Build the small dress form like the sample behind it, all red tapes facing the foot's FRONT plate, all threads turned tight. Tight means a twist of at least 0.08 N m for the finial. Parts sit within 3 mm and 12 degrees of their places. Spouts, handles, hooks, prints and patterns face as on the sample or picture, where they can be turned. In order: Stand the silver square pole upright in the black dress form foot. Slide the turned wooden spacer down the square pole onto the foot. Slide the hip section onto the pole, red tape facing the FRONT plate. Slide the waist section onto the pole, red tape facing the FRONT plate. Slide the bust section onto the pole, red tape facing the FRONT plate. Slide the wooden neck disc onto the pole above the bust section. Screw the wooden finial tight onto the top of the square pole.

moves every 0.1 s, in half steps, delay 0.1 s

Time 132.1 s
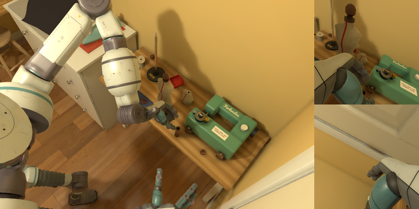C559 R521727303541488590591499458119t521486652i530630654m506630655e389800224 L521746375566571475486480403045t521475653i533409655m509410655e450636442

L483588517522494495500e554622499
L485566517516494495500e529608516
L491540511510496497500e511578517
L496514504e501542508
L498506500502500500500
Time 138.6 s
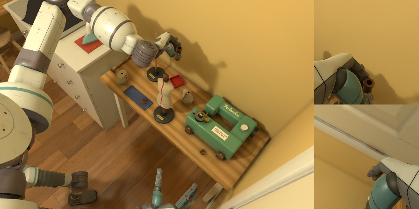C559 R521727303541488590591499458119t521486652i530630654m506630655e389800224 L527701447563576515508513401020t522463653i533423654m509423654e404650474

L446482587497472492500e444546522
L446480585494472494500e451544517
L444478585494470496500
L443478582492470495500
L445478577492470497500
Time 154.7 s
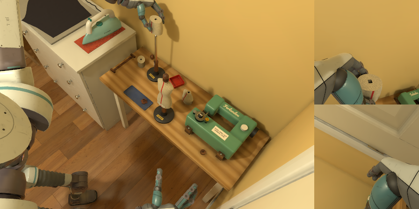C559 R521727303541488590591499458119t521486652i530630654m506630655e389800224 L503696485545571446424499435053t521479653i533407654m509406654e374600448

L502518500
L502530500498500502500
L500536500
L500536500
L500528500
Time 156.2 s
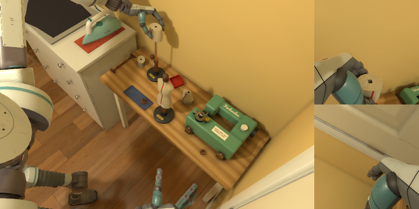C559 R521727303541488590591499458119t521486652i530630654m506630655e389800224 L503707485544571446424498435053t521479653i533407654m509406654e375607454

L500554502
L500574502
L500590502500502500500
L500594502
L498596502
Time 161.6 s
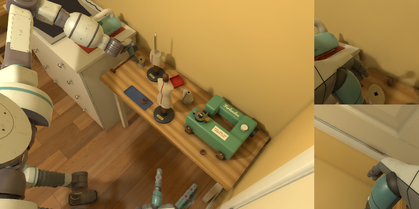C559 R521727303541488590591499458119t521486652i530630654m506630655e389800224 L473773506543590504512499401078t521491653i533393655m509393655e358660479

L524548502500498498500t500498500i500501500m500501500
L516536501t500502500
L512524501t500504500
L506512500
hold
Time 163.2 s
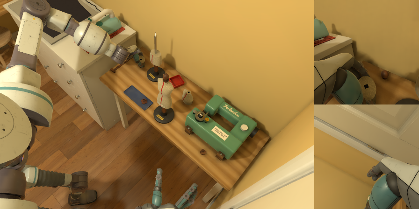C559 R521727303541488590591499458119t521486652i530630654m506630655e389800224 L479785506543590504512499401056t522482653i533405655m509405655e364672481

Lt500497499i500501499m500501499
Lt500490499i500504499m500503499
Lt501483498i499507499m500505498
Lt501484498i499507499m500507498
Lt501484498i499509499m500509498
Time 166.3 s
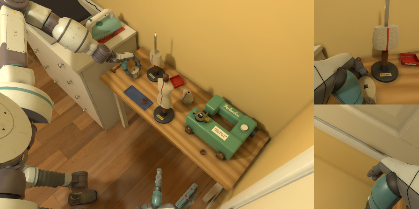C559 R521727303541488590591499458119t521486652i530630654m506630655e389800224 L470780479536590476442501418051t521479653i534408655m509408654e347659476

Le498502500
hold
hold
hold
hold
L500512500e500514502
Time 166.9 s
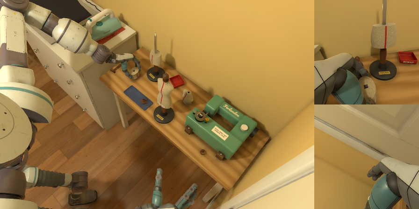C559 R521727303541488590591499458119t521486652i530630654m506630655e389800224 L470781479535590476441501419051t522480653i534408655m509408655e346660476

L500522500500500502500e494526506
L500524500e496530506
L500518502t501487498i500507499m500506498e494522504
L498514500t500495500i500502500m500502500
Lt500501500i500499500m500499500
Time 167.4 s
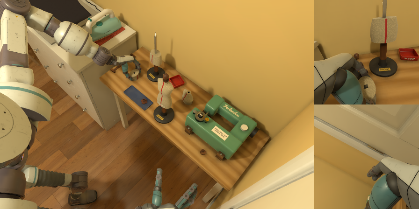C559 R521727303541488590591499458119t521486652i530630654m506630655e388799224 L470785479535590475441501419052t522480653i534408655m509408654e345665477

hold
Lt500501500i500499500m500499500
Li500499500m500499500
Lt500503500i500497500m500497500
Lt500505500i500493500m500492500
Lt500505500i500493500m500492500
Lt500503500
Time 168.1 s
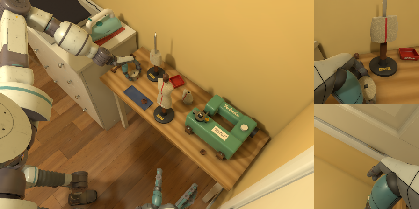C559 R521727303541488590591499458119t521486652i530630654m506630655e389799224 L469786479535591475441501419061t522484654i534403655m509403655e345666477

Lt500501500
hold
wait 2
L496488504t500501500i500498500m500498500
L492476507t500505500i500494500m500495500e480490493
L485458511m500494500e467480486
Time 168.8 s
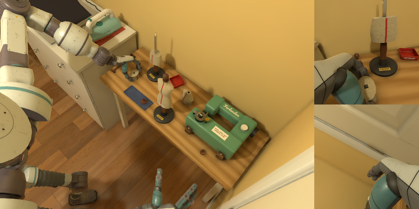C559 R521727303541488590591499458119t521486652i530630654m506630655e389800224 L469785479535591475441501419069t521487654i534398655m509397655e344665477

L479444515t500498500i500503500m500503500
L471438514498496498500i500504500
L467440510494488496500i500504500
L470460504490478493500t500500499i499500500m500501500
L476480500487472491500t500496500i500503500m500502500
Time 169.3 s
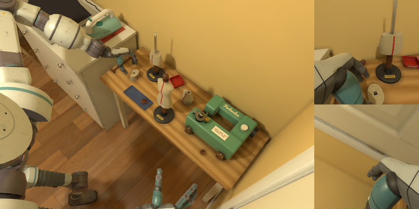C559 R521726303541488590591499458119t521486652i530630654m506630655e389800224 L463771482537590476445500417069t522487654i534397655m509398655e334656471

L482492499487468491500t499500500i500501500
L488492501489466491500t500498500
L492492499490466493500t500492499i500503499m500504499
L496494498492466495500t500499500i500501500m500500499
L500498494494464498500m500499500
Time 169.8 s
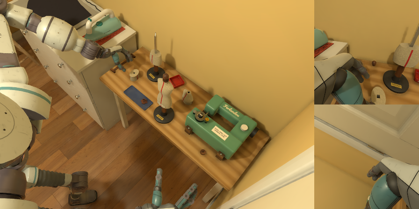C559 R521727303541488590591499458119t521486652i530630654m506630655e389800224 L459766483551584479472494404063t521483653i534399655m509401655e326659469

L503500492496464498500
L503502490498464498500
L503502488500464498500e525534518
L505504484502464500500e533536522
L505504484502464500500
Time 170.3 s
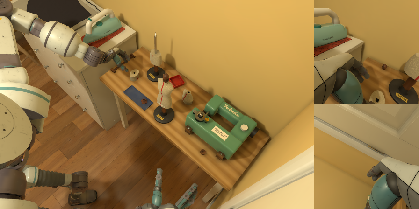C559 R521726303541488590591499458119t521486652i530630654m506630655e389800224 L459766481558581495505490401064t521484653i534400655m509400654e329666472

L507506480504464498500
L507506478504464498500
L508508476504464500500
L508508476506462500500
L510510475506462498500
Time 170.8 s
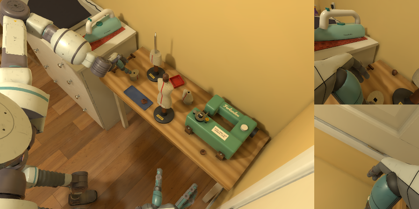C559 R521727303541488590591499458119t521486652i530630654m506630655e389800224 L460767477557580517538493408064t521484653i534400655m509400654e343675478

L510512475508464499500
L508512474508464501500
L508512472508464501500
L508510472506466498500
L508510476506470498500
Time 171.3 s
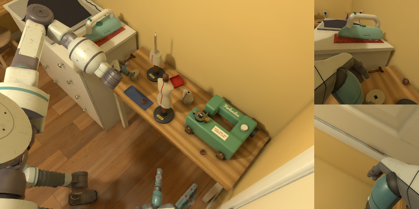C559 R521727303541488590591499458119t521486652i530630654m506630655e389800224 L461769471548577541567497426064t521484653i534400655m509400654e366686482

L505508484506478500500
L505506488504486500500
hold
hold
hold
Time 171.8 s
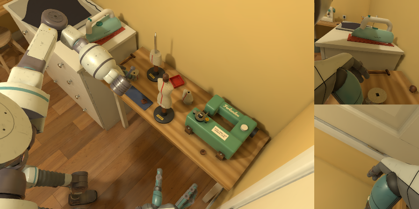C559 R521727303541488590591499458119t521486652i530630654m506630655e389800224 L462770468541575552579499438064t521484653i534400655m509400654e378692482

hold
L504510506t500497500i500503500m500503500
L509522513t500496500i500502500m500502500
L515538523t500499500m500501500
L520550531t500497500i500502500m500502500
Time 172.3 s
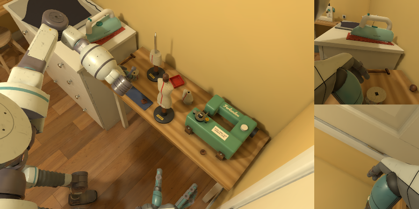C559 R521727303541488590591499458119t521486652i530630654m506630655e389800224 L464773470541575552579500438060t521482653i534402655m509402655e379693482

L520550531t500499500i500501500m500501500
L518540525t500499500
L515530519t500501500
L509520515
L505510508
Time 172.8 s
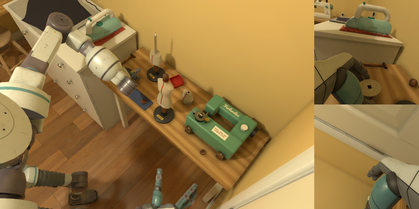C559 R521727303541488590591499458119t521486652i530630654m506630655e389800224 L468785477541575552579500438058t521481653i534403655m509403655e383696482

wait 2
Lt500498500i500502500m500502500
Lt500495500i500505500m500505500
Li500505500
Lt500495500i500506500m500505500
Lt500496500i500506500m500505500
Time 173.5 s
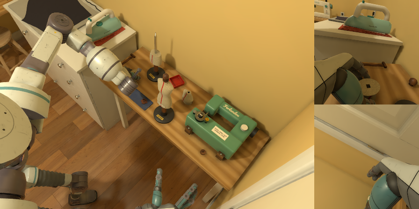C559 R521727303541488590591499458119t521486652i530630654m506630655e389800224 L469785478541575552579499438051t521478653i534407655m509407654e383696481

Lt500496500i500506500m500505500
Lt500496500i500506500m500505500
Lt500501500i500501500m500505500
Lm500505500
Lt500493499i500505499m500502499
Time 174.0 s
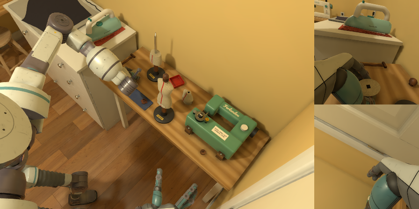C559 R521727303541488590591499458119t521486652i530630654m506630655e389800224 L469785478541575552579499438041t521475654i534413655m509413655e383696482

Lt501485497i499508498m500503498
Lt501480496i499509498m500505498
L500498500i499509498m500506498
L500488500i499510498m500507498
L500478500t502483497
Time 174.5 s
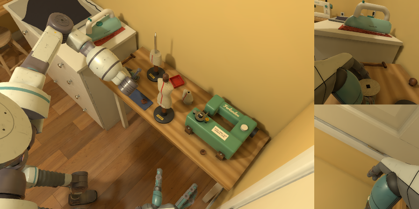C559 R521727303541488590591499458119t521486652i530630654m506630655e389800224 L469785478541575552579499438038t521473653i534414655m509414654e383696482

L500472500
L500472500
L500482500
hold
hold
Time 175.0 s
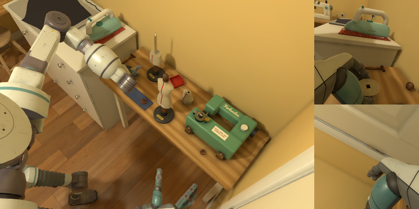C559 R521726303541488590591499458119t521486652i530630654m506630655e389800224 L469779478541575552579499438038t521473653i534414655m509414654e381694482

hold
L500498500500504500500
L502492500500510500500
L502484502500518500500
L504476502498526500500
L506466502498530500500
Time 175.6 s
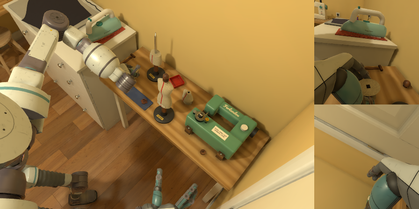C559 R521727303541488590591499458119t521486652i530630654m506630655e389800224 L470777478545575549574500433038t521473653i534414655m509414654e378693482

L508458503498534500500
L508450503498536500500
L508442505498536500500t503483497e424466495
L510434503498536500500
L512428503498536498500
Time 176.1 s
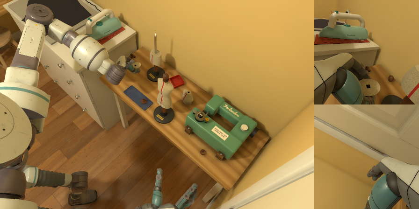C559 R521727303541488590591499458119t521486652i530630654m506630655e389800224 L472766478556576531550499413038t521473653i534414655m509414654e361684482

L512422505498536498500
L514416503498536498500e423472479
L516408505500534498500e425476479
L518404505500536496500e431478476
L520402505498536496500e437480476
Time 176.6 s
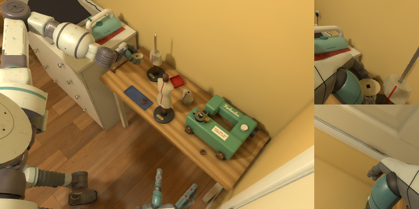C559 R521727303541488590591499458119t521486652i530630654m506630655e389800224 L476744477564576511519498402038t522473653i534414655m509414654e341676477

L520398505498536496500e443486478
L522396507498536496500
L523400510500536496500
L528404508500536496500e479494491
L529408510498534496500e492498495
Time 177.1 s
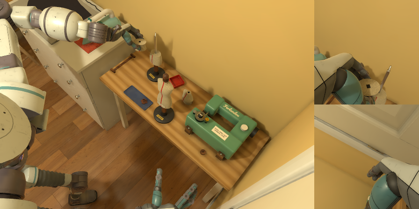C559 R521727303541488590591499458119t521486652i530630654m506630655e388799224 L482718478565575489486497401038t522473653i534414655m509414654e328671472

L531416514498534498500e504500502
L533424514500536498500
L537438516500536496500
L537454518500534496500
L541472519500534498500
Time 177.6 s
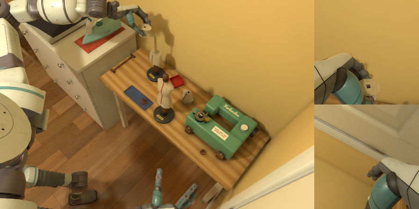C559 R521727303541488590591499458119t521486652i530630654m506630655e388799224 L490697480559574468454498411038t522473653i534414655m509414654e331671473

L541490521500534498500
L541508523500532498500
L537522522500528498500
L527522516500520498500
L515516509500512500500
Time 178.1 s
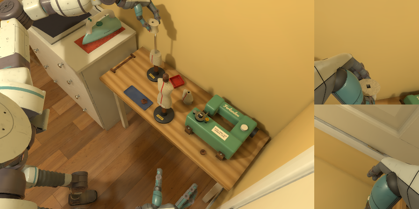C559 R521727303541488590591499458119t521486652i530630654m506630655e388799224 L501695485547574451429498429038t522473653i534414655m509414654e343675478

L506506502502506500500
hold
hold
hold
L500502502
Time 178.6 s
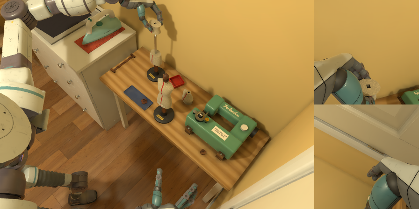C559 R521726303541488590591499458119t521486652i530630654m506630655e388799224 L503697486544574449425499434038t522473653i534414655m509414654e346676478

hold
L500500500
hold
L500504498
L502512496
L502522496502500500500
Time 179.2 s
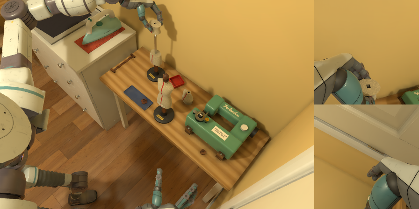C559 R521727303541488590591499458119t521486652i530630654m506630655e388799224 L503698486544574449425499434038t522473653i534414655m509414654e346676478

L502530498e498506500
L500532500
L500528500
L500522500
L500518498
